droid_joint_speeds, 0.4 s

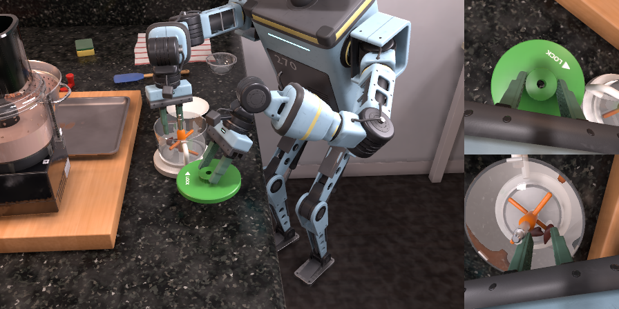R joints 122 -2 -74 46 -96 95 -20, 635 20 96, 6 14 -99, 93 -37 1, 28. L joints 104 35 -54 84 -121 85 24, 690 234 103, 54 -13 -83, -24 -97 -1, 47. Torso joints 389. Base. Camera 1238 913 801, -54 -59 -60, -74 67 0

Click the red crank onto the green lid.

[0.23, 0.20, 0.13, 0.07, 0.11, 0.18, 0.05, 0.58, 0.40, -0.22, 0.04, -0.14, 0.09, 0.36, 0.11, 0.66, 0.000, 0.000, 0.000, 0.000]
